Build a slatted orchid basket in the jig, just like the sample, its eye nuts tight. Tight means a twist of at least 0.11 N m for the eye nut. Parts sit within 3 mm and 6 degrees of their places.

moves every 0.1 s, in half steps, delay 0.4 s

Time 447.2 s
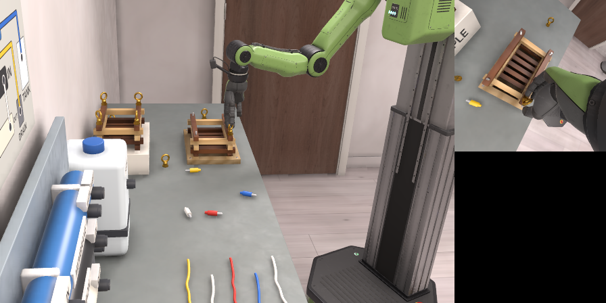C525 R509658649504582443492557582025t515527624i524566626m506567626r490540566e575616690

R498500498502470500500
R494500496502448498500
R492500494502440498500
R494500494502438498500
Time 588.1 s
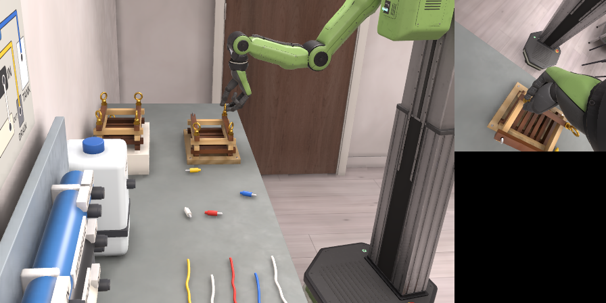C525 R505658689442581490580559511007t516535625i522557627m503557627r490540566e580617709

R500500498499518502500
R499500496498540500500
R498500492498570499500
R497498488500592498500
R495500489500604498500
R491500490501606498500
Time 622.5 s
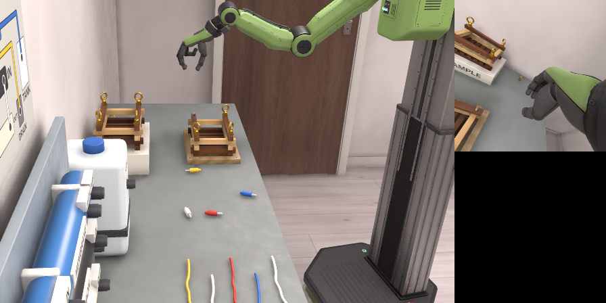C525 R473631708490600502400490499030t515524624i524569625m506569626r490540566e569610726

B500500495
B500500486
B500500474
B500500463
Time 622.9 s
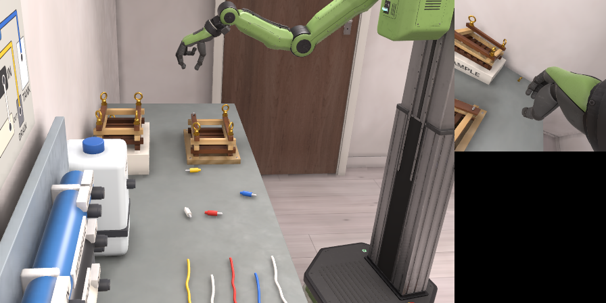C525 R472631709490599503401490498030t515524624i524569625m506569626r490540566e569609727

R501500504 B500500454
B500500446
B500500438
B500500431
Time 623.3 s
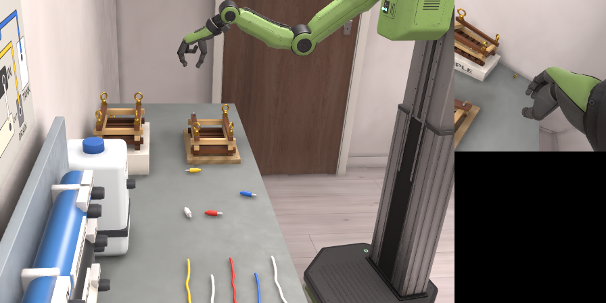C525 R473631718490599504401490503030t515524624i524569625m506569626r490540566e570609730

R503498501 B500500426
B500500423
R501500502 B500500420
R500500500500500500500 B500500418
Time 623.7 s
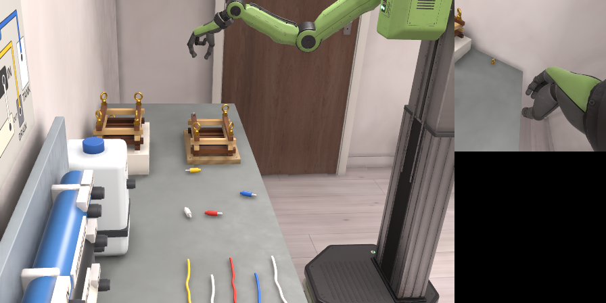C525 R480631750490599505402490520030t515524624i524569625m506569626r490540566e577609744

B500500418
B500500419
B500500423
B500500428
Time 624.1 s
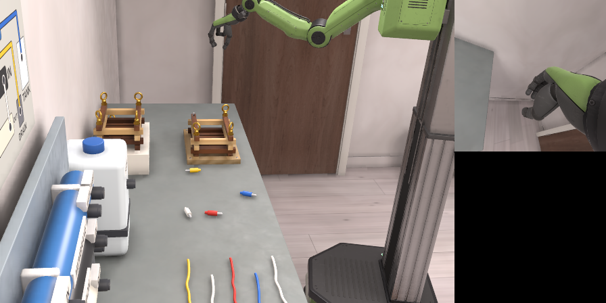C525 R498631790492599507410490541030t515524624i524569625m506569626r490540566e591609761

B500500434
B500500440
B500500448
B500500457
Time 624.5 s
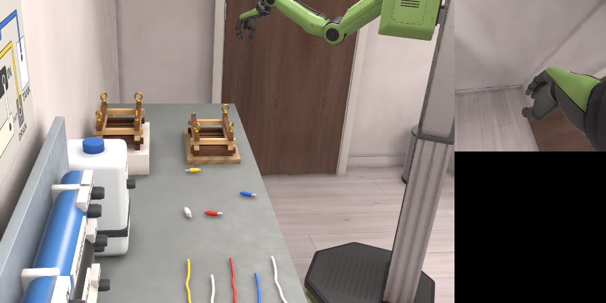C525 R526631825494599509422490561030t515524624i524569625m506569626r490540566e609609776

R498500499 B500500467
B500500477
B500500488
R497500497 B503500496
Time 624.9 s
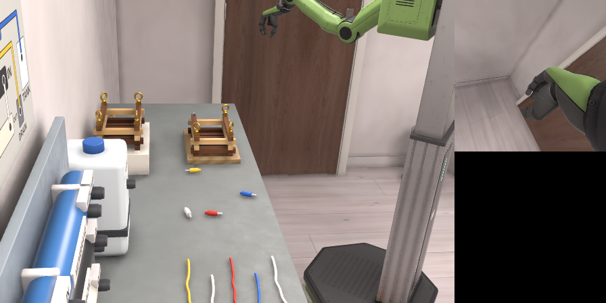C525 R550631846495599510433490574030t515524624i524569625m506569626r490540566e625609784

B511500500
B523500501
R496504505 B535500501
B546500501
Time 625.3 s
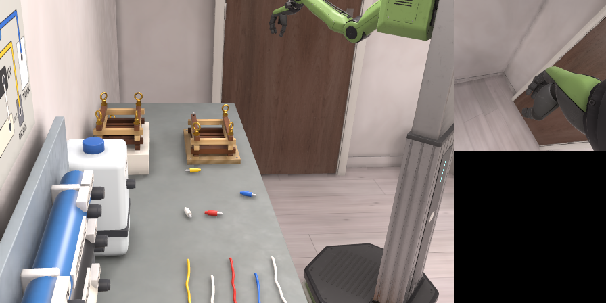C525 R559631852496599510438490577030t515524624i524569625m506569626r490540566e632609786

B555500500
B562500500
R497500501500500500500 B565500500
B567500500
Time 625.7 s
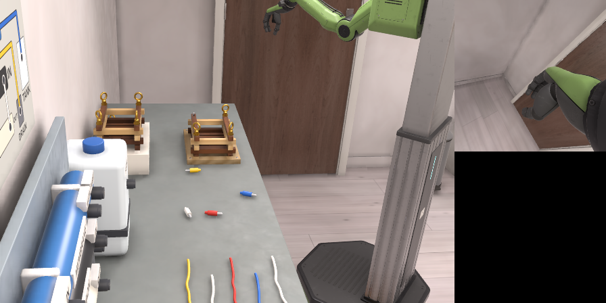C525 R550630857496599510437489577030t515524624i524569625m506569626r490540566e624609791

B566500500
B562500501
B555500501
B547500500
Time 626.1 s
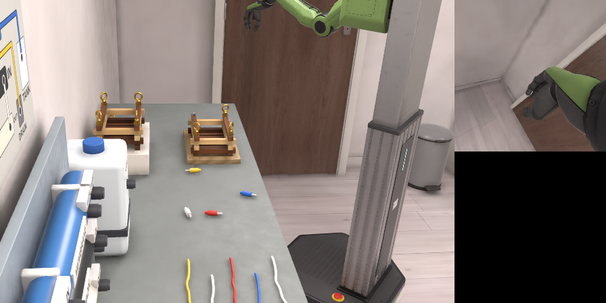C525 R528631873496599510437489577030t515524624i524569625m506569626r490540566e604609805

B538500500
B527500500
B514500500
B504500502
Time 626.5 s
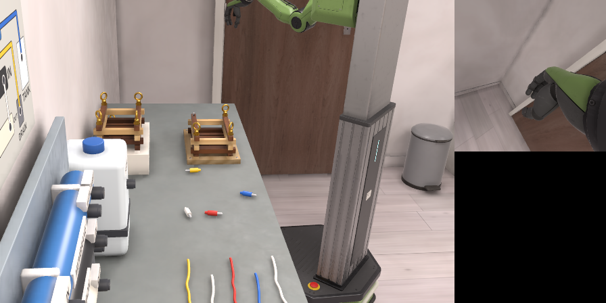C525 R506631887496599510437490577030t515524624i524569625m506569626r490540566e582609820

B499500508
B499500518
B499500527
B500500536
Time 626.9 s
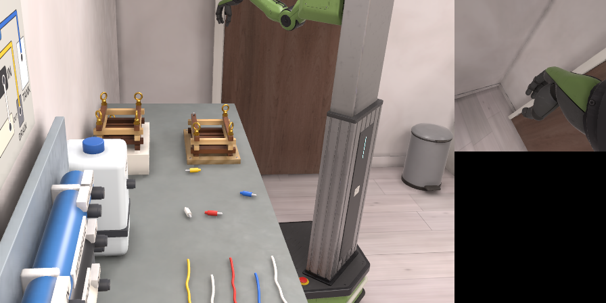C525 R498632893496599510437490577030t515524624i524569625m506569626r490540566e572609827

R496502500 B500500544
R499500497 B500500552
R500498496 B500500558
R499498497 B500500565
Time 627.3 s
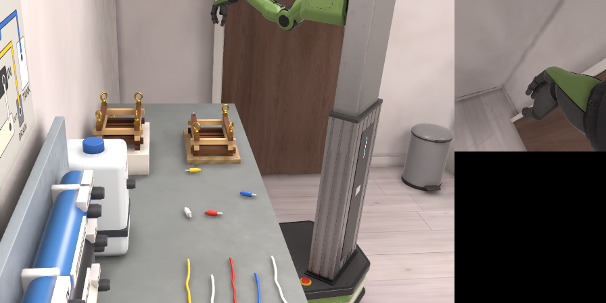C525 R490631886495599510433489573030t515524624i524569625m506569626r490540566e568609825

B500500570
B500500575
R498500499 B500500578
B500500581
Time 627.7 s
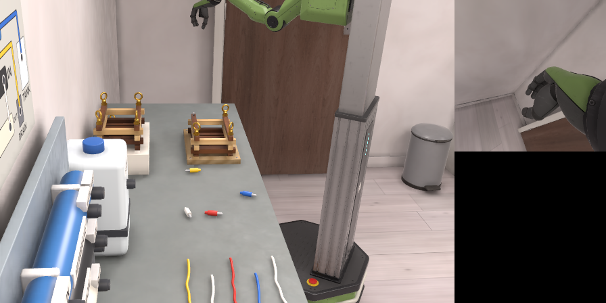C525 R467631866493599509422489562030t515524624i524569625m506569626r490540566e555609819

B500500584
B500500585
B500500584
B500500583
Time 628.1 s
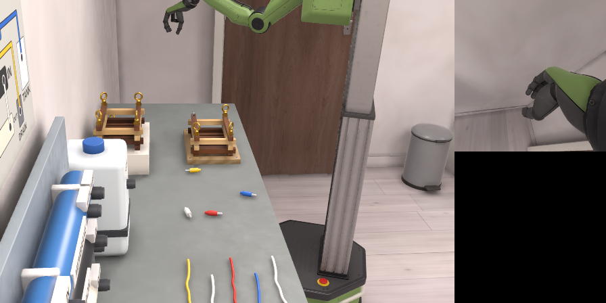C525 R440631833492599507410490543030t515524624i524569625m506569626r490540566e537609807

B500500581
B500500579
B500500575
B500500570
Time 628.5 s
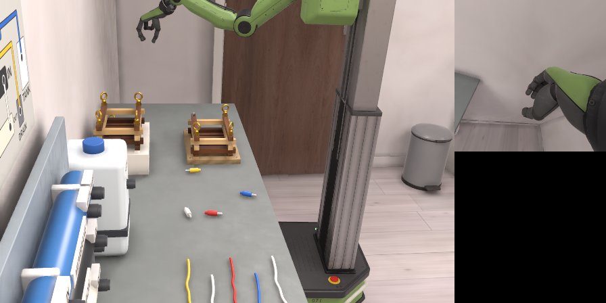C525 R421631790490599505402490520030t515524624i524569625m506569626r490540566e520609789

B500500564
B500500558
B500500550
R502500502 B500500543
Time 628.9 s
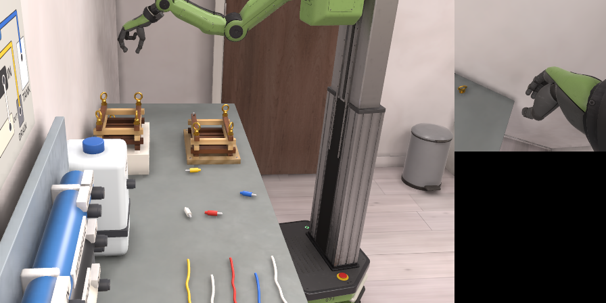C525 R412631748490599503401490497030t515524624i524569625m506569626r490540566e510609769

B500500535
B500500527
B500500517
R500498502 B500500508
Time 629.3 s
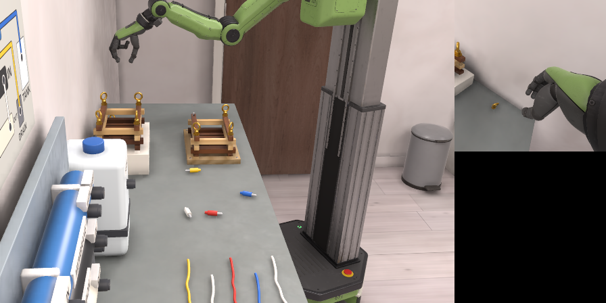C525 R413631717489599501402490481030t515524624i524569625m506569626r490540566e505609752

hold
R500500502
hold
hold
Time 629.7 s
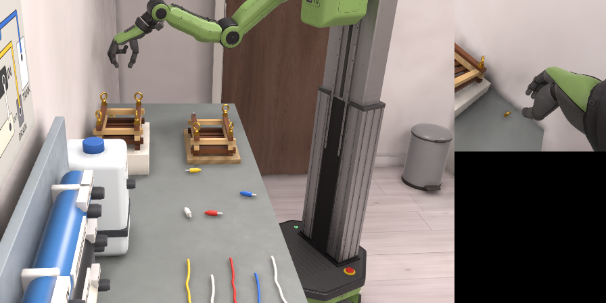C525 R414631704489599500404490474030t515524624i524569625m506569626r490540566e504609745

hold
R500502500
R500510500e500512500
R500526500e500528500
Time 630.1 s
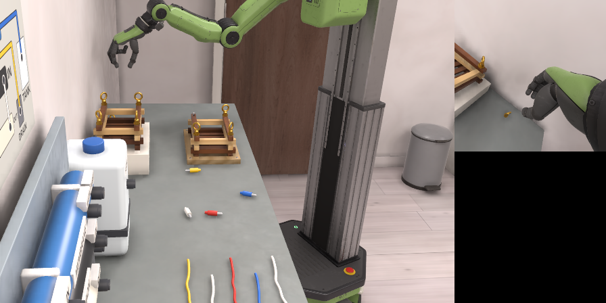C525 R414631704489599500404489474030t515524624i524569625m506569626r490540566e504609744

R500542500e500540500
R500552500e502546500
R500554500e502546500
R500546500e502544500
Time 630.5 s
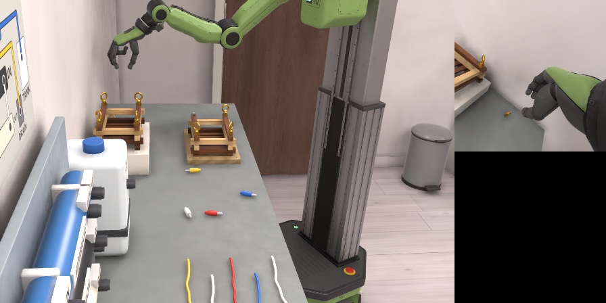C525 R414633704489599500404489474030t515524624i524569625m506569626r490540566e504610744

R502540498e500542500
R502540498e500542500
R500542500e500542500
R500538500e498540500
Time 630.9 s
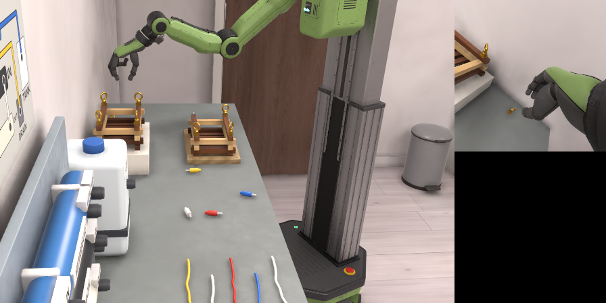C525 R414644704489599500404490474030t515524624i524569625m506569626r490540566e504619745

R500524500e496536498
R500508500
hold
hold
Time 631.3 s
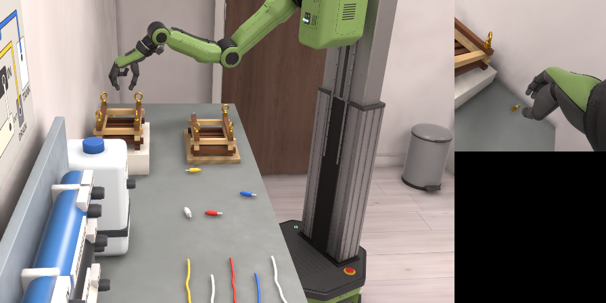C525 R414652704489599500404490474030t515524624i524569625m506569626r490540566e504628745

hold
hold
R484524502
R468546504500502500500
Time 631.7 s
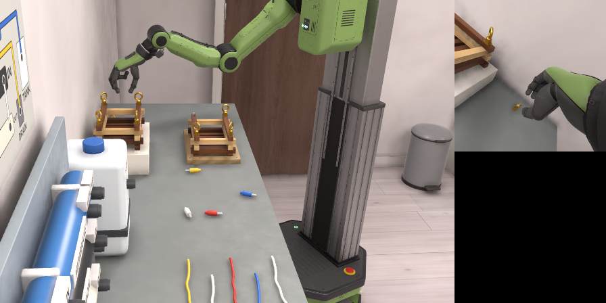C525 R414654704489599500404489474030t515524624i524569625m506569626r490540566e504633744

R458560504498504500500
R456562504
R464550504498502500500
R474534504
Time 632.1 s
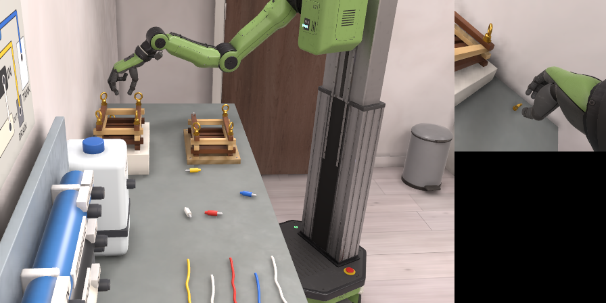C525 R412657704489599501404490474030t515524624i524569625m506569626r490540566e503633744

R486518504
hold
hold
hold
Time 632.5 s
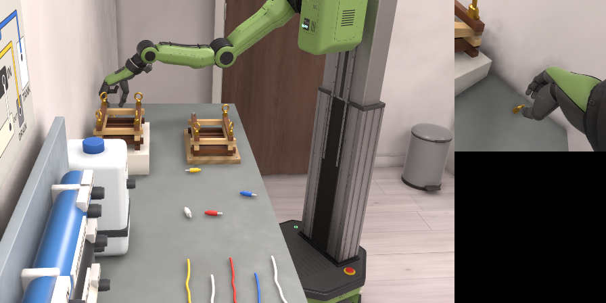C525 R404669705490599500403490476030t515524624i524569625m506569626r490540566e499628742

R500524502
R500550502
R500562500
R500558500500498500500
R500544500
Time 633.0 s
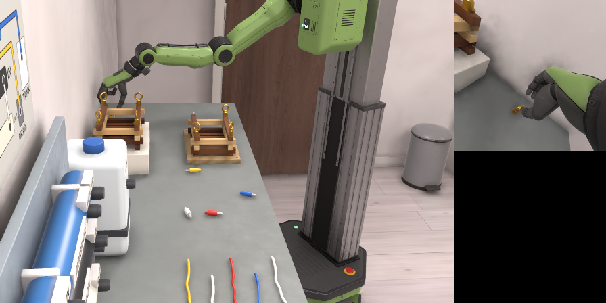C525 R403670705489599499403489476030t515524624i524569625m506569626r490540566e498626742

R500528500
R500514498
hold
R502504500500500500500
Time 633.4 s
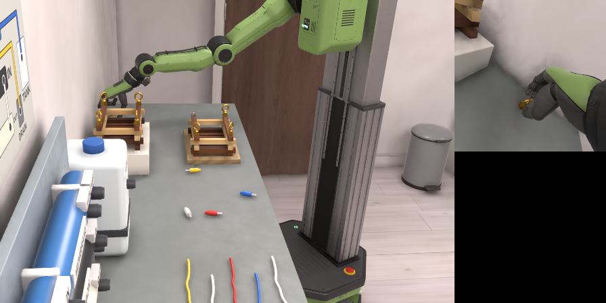C525 R403682705490599499404490476030t515524624i524569625m506569626r490540566e498625741

hold
Rt501500500
Rt501504500i500497500m500495499
Ri500496500
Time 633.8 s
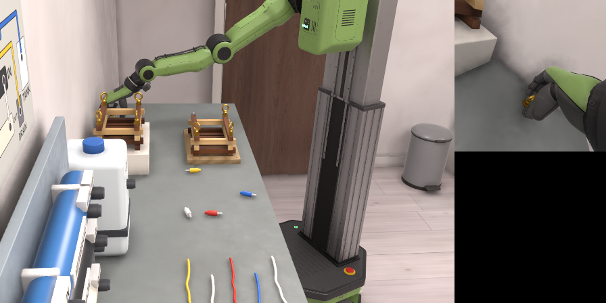C525 R403685705490599499404490475030t514525624i524569625m506569626r490540566e497623740

Rt501504500i500496500m500495500
Rt501504500i500496500m500496500
Ri500496500m500496500
Rt500504500i500496500m500495500
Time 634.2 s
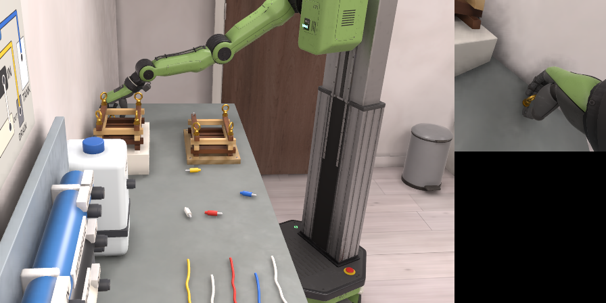C525 R403685705490599499404490475026t514526624i524568625m506566625r490540566e497624740

Rt500504500i500496500m500496500
Rt500504500i500495500m500495500
Rt500504500i500495500m500495500
Rt500505500i500495500m500495500
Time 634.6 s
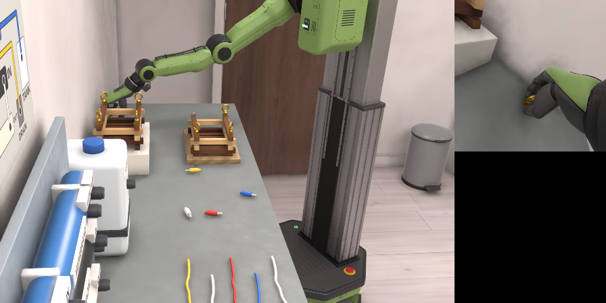C525 R403685705490599499404490475017t515529624i524562625m506561625r490540566e497624740

Rt501500500i500498500m500495500
Rt500504499m500498499
Rt501509497i499497498m499497497r500500498
Rt501513496i499495498m499496497r500500497
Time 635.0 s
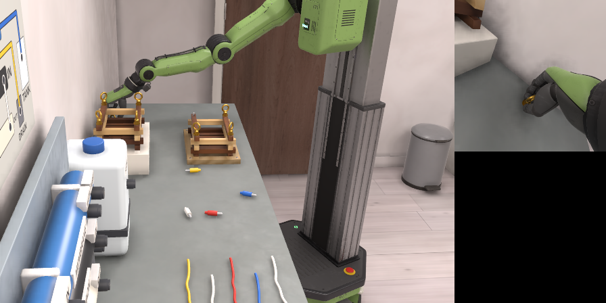C525 R403685705489599499404490475009t515533625i524557626m506555626r490540566e497624740

Rr500500497
Ri498494498m500495498r500500497
Rr500500497
Rr500500497
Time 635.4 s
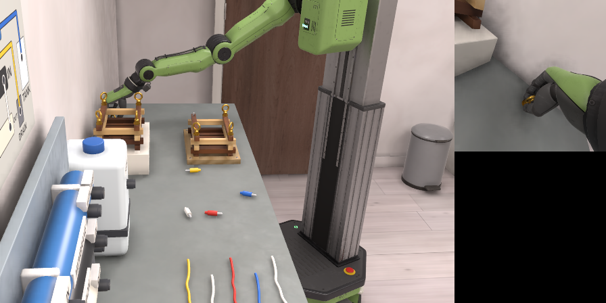C525 R403685705490599499404490475007t515534624i524556625m506554625r490540564e497624740

hold
Rr500501497
R500494500e500490500
R500478500e500476500
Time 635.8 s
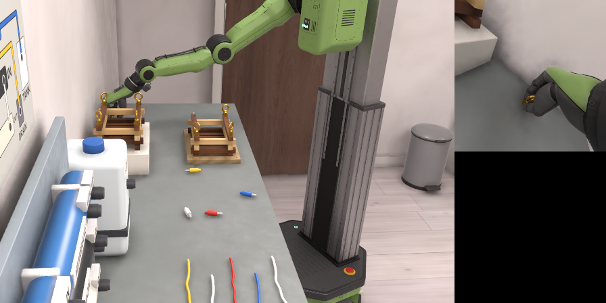C525 R403685705489599499404489475006t515535624i523557625m506554625r490540560e497624740

R500460500t501510497m500494497r500501499e500464500
R500448500e502460502
R502446500e502462502
R500450500r500501499e502460502
R500458500e500458500
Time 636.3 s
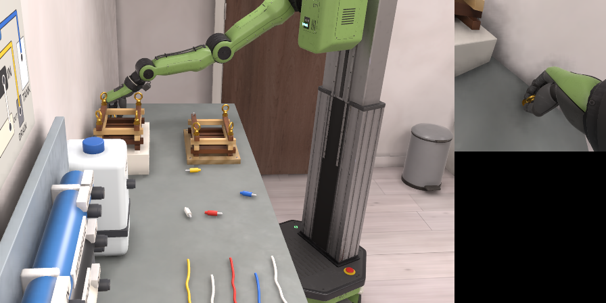C525 R403684705490599499404490475006t515535624i523557625m506554626r490541557e497622740

R500458500e500456500
R500456498e500456500
R500458498e500456498
R500468500e498454498
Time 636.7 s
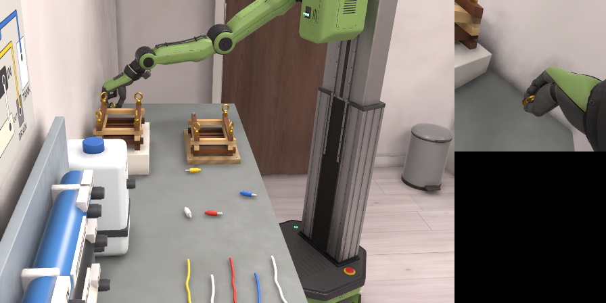C525 R403673705489599499404490475006t515535624i523557625m507554626r490542556e498613741

R500484500e496466498
Re498486498
hold
hold
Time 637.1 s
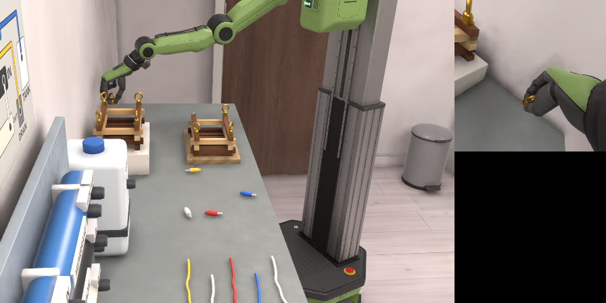C525 R403664705490599499404490475006t515535624i523557625m507554626r490543556e498604740

hold
R506482494502498500500
R516466486502496500500
R540466470502492498500
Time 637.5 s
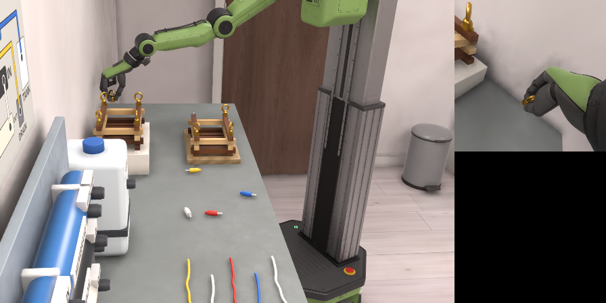C525 R403662705490599499404490475006t515535624i523557625m507554626r490543556e497600740

R564474458504488496500
R582482454504484494500
R590488456502484494500
R596492463502484492500
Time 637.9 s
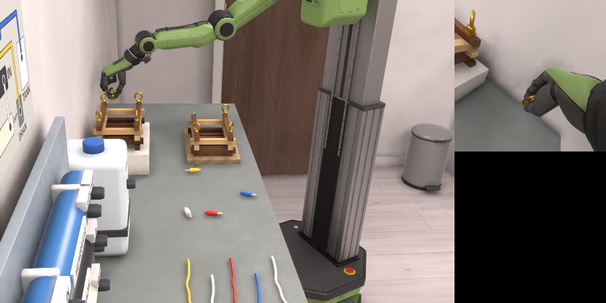C525 R404659704490599499404490474006t515535624i523557625m507554626r490543556e499603741

R600492467502484492500
R600490475500486492500
R600490481500488492500
R592488486500488494500
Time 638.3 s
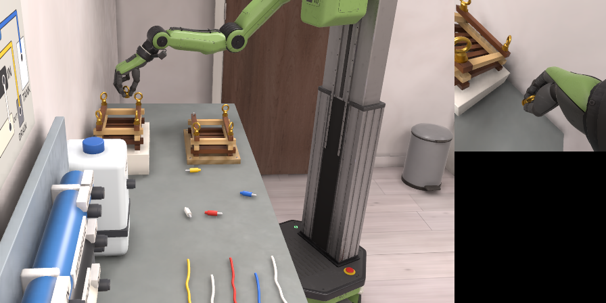C525 R420654696493600501407493464006t515535624i523557625m507554625r490543556e510614741

R578488492500490494500
R546492496
R516498496
hold
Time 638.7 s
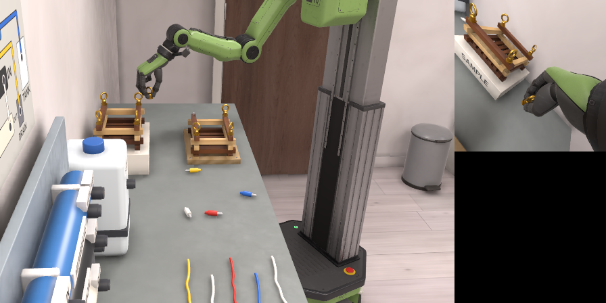C525 R441652691497600501411498455006t515535624i523557625m507554625r490543556e523623741

hold
R500500498500500500500
hold
B496500504
